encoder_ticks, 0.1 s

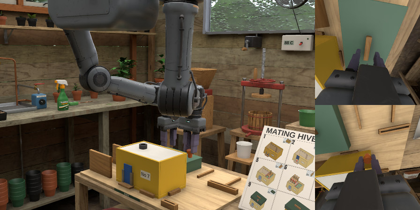R joints -4 0 -24 92 -3 -92 32, 360 -78 953, -6 1 -100, -9 -100 0, 24. L joints 12 -5 -17 67 9 -80 89, 476 113 913, 0 1 -100, 98 -18 0, 42. Torso joints 777. Base. Camera -721 -776 1338, 77 61 -17, 62 -78 1
2003,2045,1771,3100,2019,1003,2414,24,2186,1991,1856,2807,2146,1142,3056,42,777,0,0,2048

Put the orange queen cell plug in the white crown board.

1995,2065,1704,3199,2038,936,2463,15,2191,1984,1864,2787,2157,1155,3068,42,777,0,0,2048
